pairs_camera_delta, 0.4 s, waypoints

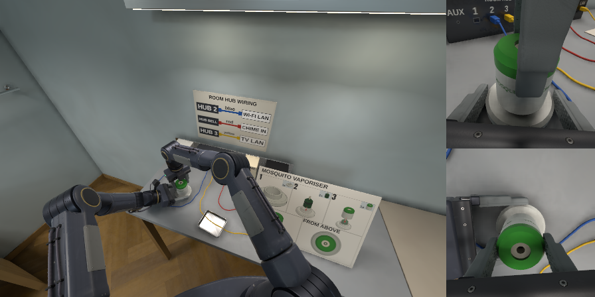R -212 178 846, 0 75 66, 78 -41 46, 59. L -213 224 884, 79 -4 62, 53 55 -64, 87. Base. Camera 768, 0 -75 -66

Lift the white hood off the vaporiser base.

R: position x=+1 y=-2 z=-2 rotation rx=+0.0 ry=-3.1 rz=-2.8 grip=-10 | L: position x=+0 y=+1 z=+1 rotation rx=-0.1 ry=-0.1 rz=+0.1 grip=-10 | base forward=+0 left=+0 turn_left=+0.0
